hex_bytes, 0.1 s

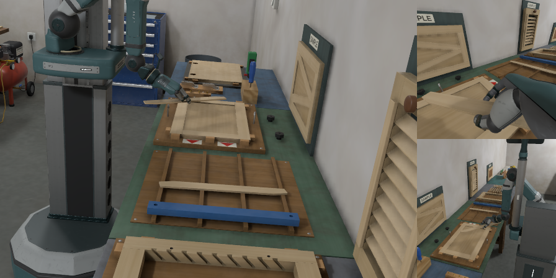R -48 533 1724, 58 70 43, 60 0 -80, 19, tips 15 24 124, 16 70 125, 6 45 63. Base. Camera 643, 3 37 93, 100 -8 0

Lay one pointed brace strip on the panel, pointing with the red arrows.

800800800800800800F6680080080080080080080080080093E8078AE
